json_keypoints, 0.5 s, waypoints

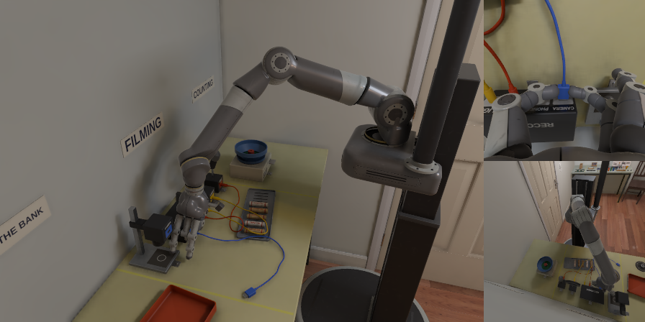R 576 410 36, 6 5 -100, -12 99 4, 14, tips 0 -21 157, 30 94 176, 0 16 160, -30 95 176. Base. Camera 6 1149 834, 40 -78 -49, -89 -45 -1
{"arm": {"points": [569.0, 403.9, 155.8, 578.4, 392.8, 35.5, 574.4, 426.6, 36.9], "thumb": [0.0, -21.0, 156.8], "index": [30.3, 94.3, 176.1], "middle": [0.0, 16.4, 159.7], "ring": [-30.3, 94.8, 175.9]}, "base": [0.0, 0.0, 0.000]}

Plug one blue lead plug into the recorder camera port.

{"arm": {"points": [568.6, 403.7, 155.7, 578.6, 388.6, 35.2, 573.6, 430.6, 37.0], "thumb": [0.0, -26.1, 157.2], "index": [30.3, 95.0, 176.0], "middle": [0.0, 20.6, 160.1], "ring": [-30.3, 95.3, 175.8]}, "base": [0.1, 0.0, 0.000]}
